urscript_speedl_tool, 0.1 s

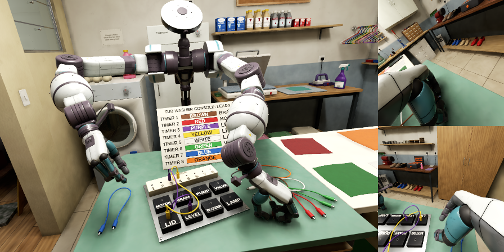R -240 366 572, 50 86 6, 11 1 -99, 14, tips 22 34 153, 23 82 154, 8 54 93. L 239 536 519, 0 100 -1, -96 1 29, 11, tips 24 -36 134, 26 -80 135, 9 -54 93. Base. Camera 536, -2 35 94, 100 7 0

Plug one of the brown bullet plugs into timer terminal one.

speedl(in_tool([0.000, 0.000, 0.000, 0.00, 0.00, 0.00]), a=5) # right
rq_move(224) # right
set_thumb([0.000, 0.000, 0.000]) # right
set_index([0.000, 0.000, 0.000]) # right
set_middle([0.000, 0.000, 0.000]) # right
speedl(in_tool([-0.052, -0.003, 0.007, 0.00, 0.00, 0.00]), a=5) # left
rq_move(230) # left
set_thumb([0.000, 0.000, 0.000]) # left
set_index([0.000, 0.000, 0.000]) # left
set_middle([0.000, 0.000, 0.000]) # left
set_base([0.000, 0.000, 0.00])
